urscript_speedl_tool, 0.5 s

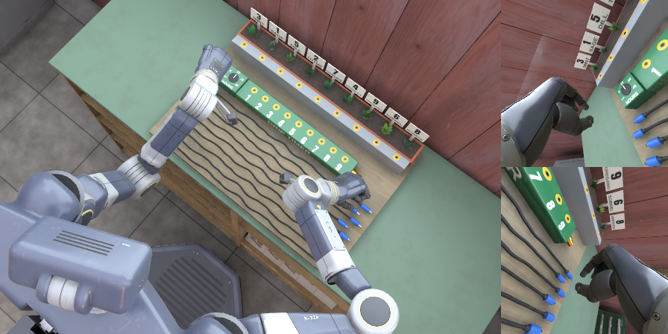R 275 1277 272, 45 82 -36, 63 0 78, 4, tips 15 33 125, 16 60 125, 6 44 74, -10 40 66, -22 39 60. L -98 1211 628, -33 82 47, -64 17 -75, 4, tips 15 -33 124, 16 -61 125, 6 -43 74, -10 -40 66, -21 -39 60. Base. Camera 1363, 1 96 28, 100 -1 0

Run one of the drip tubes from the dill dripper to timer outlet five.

speedl(in_tool([0.000, 0.000, -0.001, 0.00, 0.00, 0.00]), a=5) # right
rq_move(243) # right
set_thumb([0.000, 0.000, 0.000]) # right
set_index([0.000, 0.000, 0.000]) # right
set_middle([0.000, 0.000, 0.000]) # right
set_ring([0.000, 0.000, 0.000]) # right
set_little([0.000, 0.000, 0.000]) # right
speedl(in_tool([0.034, 0.056, 0.064, -0.19, -0.04, 0.11]), a=5) # left
rq_move(243) # left
set_thumb([0.000, 0.000, 0.000]) # left
set_index([0.000, 0.000, 0.000]) # left
set_middle([0.000, 0.000, 0.000]) # left
set_ring([0.000, 0.000, 0.000]) # left
set_little([0.000, 0.000, 0.000]) # left
set_base([0.000, 0.000, 0.000])
